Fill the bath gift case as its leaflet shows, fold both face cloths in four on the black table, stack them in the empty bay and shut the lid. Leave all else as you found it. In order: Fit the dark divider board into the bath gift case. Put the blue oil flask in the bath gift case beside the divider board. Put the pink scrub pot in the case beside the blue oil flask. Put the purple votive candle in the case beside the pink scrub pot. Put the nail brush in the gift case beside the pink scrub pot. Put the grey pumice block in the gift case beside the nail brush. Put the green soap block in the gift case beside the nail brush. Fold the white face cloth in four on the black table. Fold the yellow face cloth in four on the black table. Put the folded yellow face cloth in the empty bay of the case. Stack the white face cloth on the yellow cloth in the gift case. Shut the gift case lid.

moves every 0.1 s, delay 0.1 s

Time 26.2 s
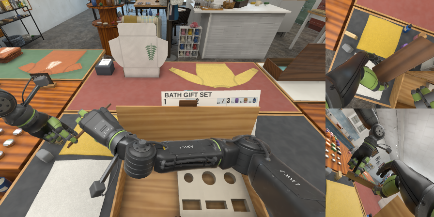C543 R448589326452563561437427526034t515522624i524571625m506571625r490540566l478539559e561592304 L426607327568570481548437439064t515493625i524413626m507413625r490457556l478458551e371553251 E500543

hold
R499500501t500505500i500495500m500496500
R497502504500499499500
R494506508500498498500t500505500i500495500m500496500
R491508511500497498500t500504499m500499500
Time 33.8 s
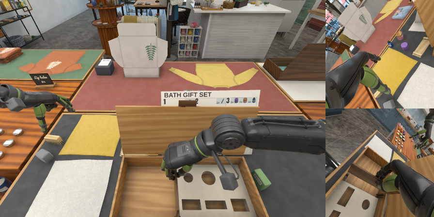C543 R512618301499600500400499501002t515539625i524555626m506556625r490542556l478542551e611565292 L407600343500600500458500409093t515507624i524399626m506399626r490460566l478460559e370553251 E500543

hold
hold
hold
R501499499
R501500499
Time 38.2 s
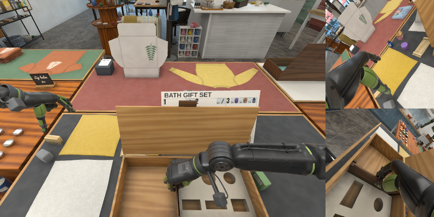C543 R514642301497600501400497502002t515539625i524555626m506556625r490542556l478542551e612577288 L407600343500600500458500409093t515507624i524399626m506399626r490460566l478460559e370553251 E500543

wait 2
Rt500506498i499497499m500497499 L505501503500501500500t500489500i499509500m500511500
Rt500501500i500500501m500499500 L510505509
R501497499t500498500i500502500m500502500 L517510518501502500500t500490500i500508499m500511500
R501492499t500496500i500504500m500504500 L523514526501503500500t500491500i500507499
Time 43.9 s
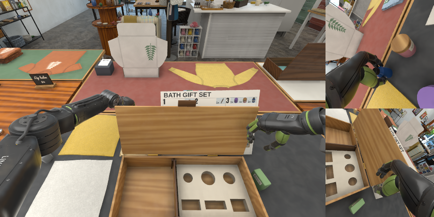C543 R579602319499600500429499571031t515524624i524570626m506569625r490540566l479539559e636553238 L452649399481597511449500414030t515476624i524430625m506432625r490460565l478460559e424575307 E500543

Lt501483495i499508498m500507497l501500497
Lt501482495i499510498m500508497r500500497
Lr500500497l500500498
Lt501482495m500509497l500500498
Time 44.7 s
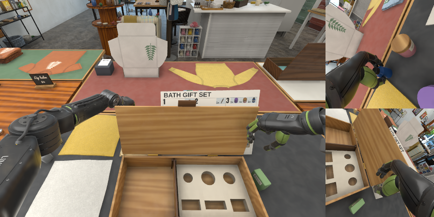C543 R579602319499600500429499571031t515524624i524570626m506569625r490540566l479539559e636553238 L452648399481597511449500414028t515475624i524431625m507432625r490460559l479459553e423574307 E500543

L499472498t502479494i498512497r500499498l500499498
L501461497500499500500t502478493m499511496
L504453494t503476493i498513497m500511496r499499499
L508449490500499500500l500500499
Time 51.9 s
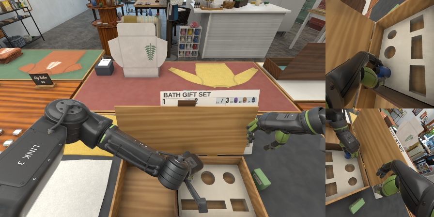C543 R579602320499600500429499571031t515524624i524570626m506569625r490540566l479539559e636554239 L526645313489598515421500439028t515474624i524431625m506433625r490457556l478458551e443569312 E500543

L499504499
L499504499
L499504499
L499504499
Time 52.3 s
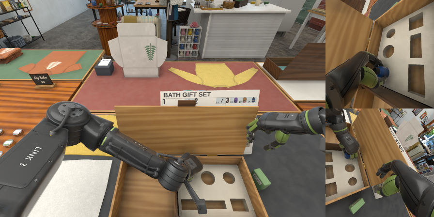C543 R579602320499600500429499571031t515524624i524570626m506569625r490540566l479539559e636554239 L526647313490598515421501439028t515475624i524432625m506433625r490457556l478458551e443570312 E500543

L499499499
hold
hold
hold
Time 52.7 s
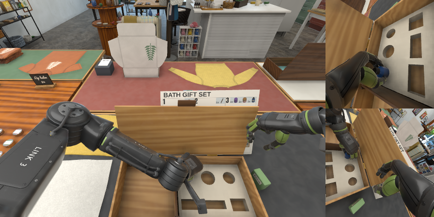C543 R579602320499600500429499571031t515524624i524570626m506569625r490540566l479539559e636554239 L526647313489598515421500439028t515475624i524432625m506433625r490457556l478458551e443570312 E500543

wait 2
Lt503478493i498512497m500509497
Lt501490498i499505499m500504499
Lt500501500i500499500m500499500
Lt500503500i500498500m500498500
Lt500504500i500496500m500496500
Lt500507500i500493500m500492500r500501502l500501501
Lt500505500r500502506l501502505
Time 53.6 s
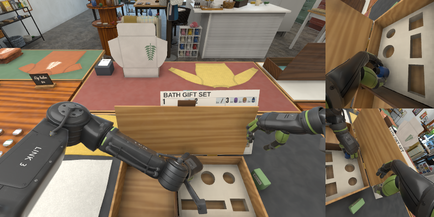C543 R579602320499600500429499571031t515524624i524570626m506569625r490540566l479539559e636554239 L526647313489598515421500439035t515479624i524428625m506430625r490457556l478458551e443570312 E500543

Li500497500r500501504l500501504
Lr500502506l500500505
L499496499r500501505l501501504
L499492499l501501504
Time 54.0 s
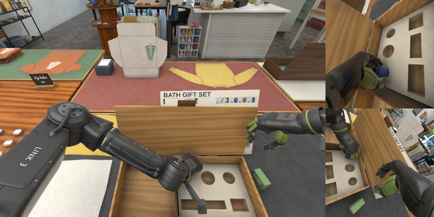C543 R579602320499600500429499571031t515524624i524570626m506569625r490540566l479539559e636554239 L526647313489598514421500439044t515483624i524424625m506424625r490459562l478460556e443570312 E500543

L499485499t500499500
L498478499r500500501
L498468499500500499500l500500501
L498459500e496471503
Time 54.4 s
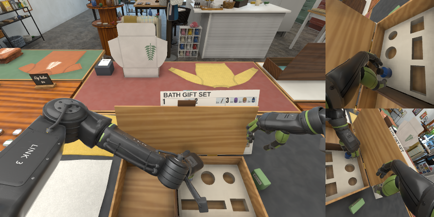C543 R579602320499600500429499571031t515524624i524570626m506569625r490540566l479539559e636554239 L526639313490598515421501439044t515482624i524424625m506424625r490459565l479461559e441564313 E500543

L496453503501500499500e493467502
Re500499500 L492451507502499497500e485466500
L489450511502499496500
L487450512502499496500
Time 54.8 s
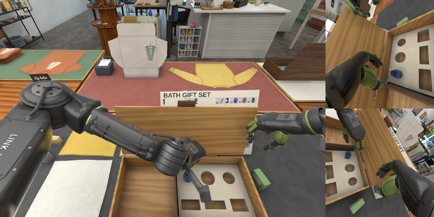C543 R579602320499600500429499571031t515524624i524570626m506569625r490540566l479539559e636554239 L523619316493598517421505438044t515482624i524424625m506424625r490460566l478461560e434550313 E500543

L487449513502498495500
L487449513502498495500e477470490
L487450513502499495500
L487449513502499495500
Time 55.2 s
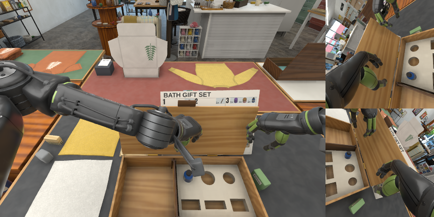C543 R579602320499600500429499571031t515524624i524570626m506569625r490540566l479539559e636554239 L519597322500598520423512437044t515482624i524424625m506424625r490460566l478461560e423538308 E500543

L487449513502498496500
L487450514503498496500
L486453517503498495500e481482486
L484456522502498494500e481486486
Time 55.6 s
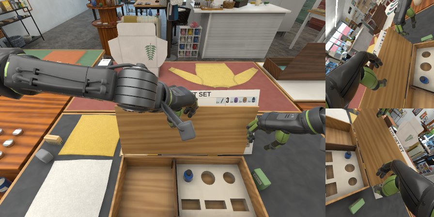C543 R579602320499600500429499571031t515524624i524570626m506569625r490540566l479539559e636553239 L514576328506597524426520436044t515482624i524424625m506424625r490460566l478461560e414529302 E500543

L481473531502496495500
L480495539501495496500
L480513544500494497500
L481521545500494498500
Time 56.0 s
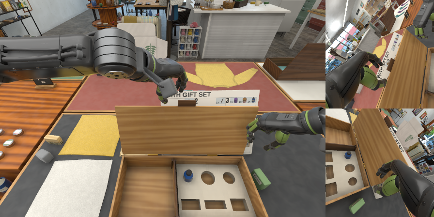C543 R579602320499600500429499571031t515524624i524570626m506569625r490540566l479539559e636554239 L506568344511596526432526432044t515482624i524424625m506424625r490460566l478461560e408532300 E500543

L482524543500495498500e497517503
L482524542500495498500
L482523542500494497500
L482524542500494497500
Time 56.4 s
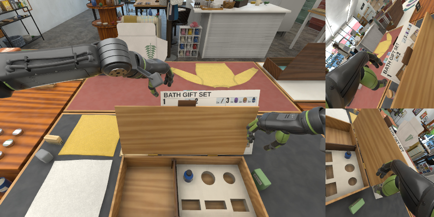C543 R579602320499600500429499571031t515524624i524570626m506569625r490540566l479539559e636553239 L499579363511596525438527426044t515482624i524424625m506424625r490460566l478461560e408540302 E500543

L482524543500495498500
L482524543500495498500e509515507
L483524542500494498500e511514507
L482523542501494498500e515515509
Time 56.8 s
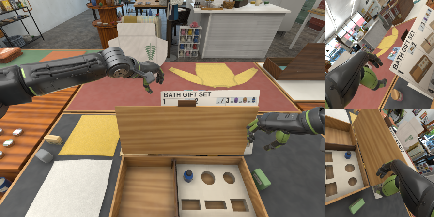C543 R579602320499600500429499571031t515524624i524570626m506569625r490540566l479539559e636553239 L491590382512596525445528421044t515482624i524424625m506424625r490460566l478461560e411547305 E500543

L483523542501494497500
L483524542500495497500
L483529534
L483537523499501499500
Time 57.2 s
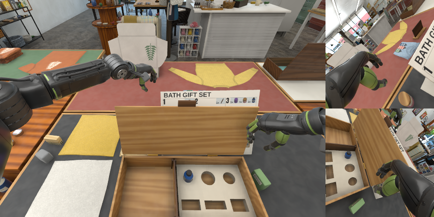C543 R579602319499600500429499571031t515524624i524570626m506569625r490540566l479539559e636553238 L484601400514596526452529417044t515482624i524424625m506424625r490460566l478461560e419556308 E500543

L485543504498507500500
L490544486498511501500
L492542476499513502500
L494539473499513502500e490524492
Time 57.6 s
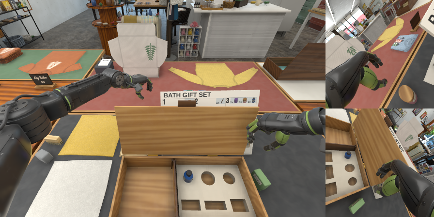C543 R579602319499600500429499571031t515524624i524570626m506569625r490540566l479539559e636553238 L479620400515597520442526422044t515482624i524424625m506424625r490460566l478461560e419569306 E500543

L495531478498511501500
L497520485498507501500
L498509492499504500500
L499502496
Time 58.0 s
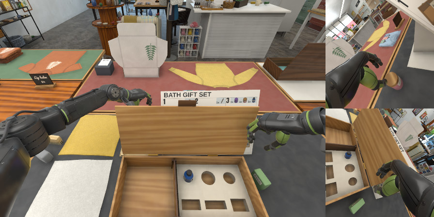C543 R580602319499600500429499571031t515524624i524570626m506569625r490540566l479539559e636553238 L477632392516597516431523431044t515482624i524424625m506424625r490460566l478461560e416575304 E500543

L499499498500500500500
hold
hold
Lt500503500i500498500m500498500
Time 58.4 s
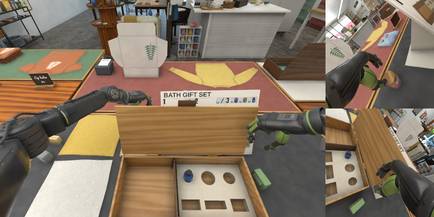C543 R579602319499600500429499571031t515524624i524570626m506569625r490540566l479539559e636553238 L477633391516597516431523431044t515482624i524423625m506423625r490460566l478461560e416575304 E500543

Lt500515500i500486500m500486500
Lt500517500i500484500m500484500
hold
hold
hold
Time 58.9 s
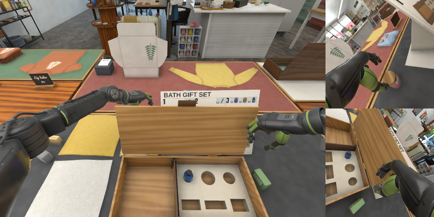C543 R579602319499600500429499571031t515524624i524570626m506569625r490540566l479539559e636553238 L477633391516597516431523431076t515499624i524408625m506408625r490460566l478461560e416575304 E500543

hold
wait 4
L499502499
L499505499
L499511499
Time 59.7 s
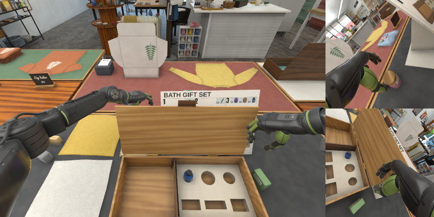C543 R579602319499600500429499571031t515524624i524570626m506569625r490540566l479539559e636553238 L477634392516597516431523431077t515499624i524408625m506408625r490460566l478461560e417576304 E500543

L499517499
L499520499
L499520499
L499518499
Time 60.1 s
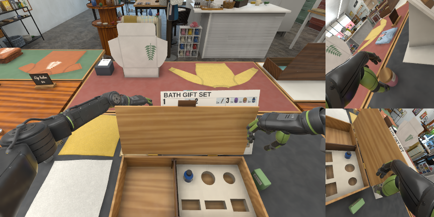C543 R579602319499600500429499571031t515524624i524570626m506569625r490540566l479539559e636553238 L477642392516597516431523431077t515499624i524408625m506408625r490460566l478461560e420581303 E500543

L500517498
L499513498
L499507499
L499502499
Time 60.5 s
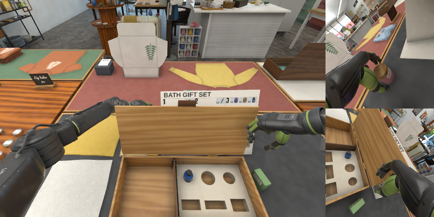C543 R579602319499600500429499571031t515524624i524570626m506569625r490540566l479539559e636553238 L477648392517597516431523431077t515499624i524408625m506408625r490460566l478461560e423585303 E500543

L499500499
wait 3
Lt500496500i500502500m500503500
Lt500487500i500512500m500512500
Lt500487500m500512500
